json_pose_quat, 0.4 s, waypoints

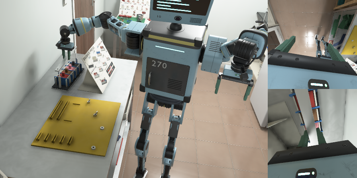R -50 -784 186, -1 0 -100, 13 -99 0, 28. L 479 354 506, 0 0 -100, 0 -100 0, 110. Base. Camera 1564 244 1130, -81 -24 -54, -33 94 7
{"right": {"position": [-0.050, -0.784, 0.186], "rotation": [0.001, -0.998, -0.065, 0.005], "gripper": 0.028}, "left": {"position": [0.479, 0.354, 0.506], "rotation": [0.000, -1.000, 0.000, 0.000], "gripper": 0.110}, "base": [0.000, 0.000, 0.000]}

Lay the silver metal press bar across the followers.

{"right": {"position": [-0.051, -0.785, 0.169], "rotation": [0.000, -0.998, -0.065, 0.006], "gripper": 0.001}}
